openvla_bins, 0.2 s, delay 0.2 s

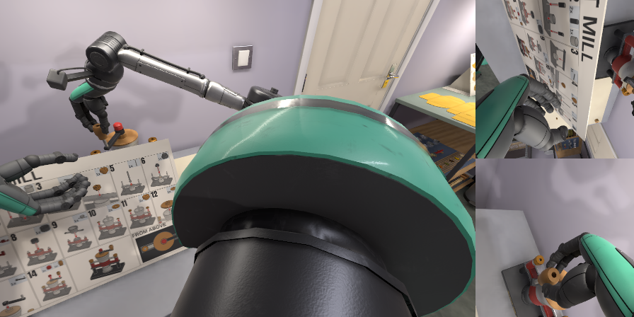R -364 -82 557, -5 76 65, -92 -28 25, 21, tips 15 26 124, 23 62 126, 6 62 125, -10 43 56, -22 42 51. L -312 21 404, 53 -36 77, 8 -88 -47, 30, tips 15 -24 124, 21 -69 126, 4 -69 125, -12 -70 122, -28 -72 109. Base. Head -73 38. Camera 565, 4 -78 -62

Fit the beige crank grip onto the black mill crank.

128 131 130 128 128 128 15 128 128 128 128 128 128 128 128 128 128 128 128 128 128 128 128 128 128 128 128 128 79 128 128 128 128 128 128 128 128 128 128 128 128 128 128 128 128 128 128 128 128
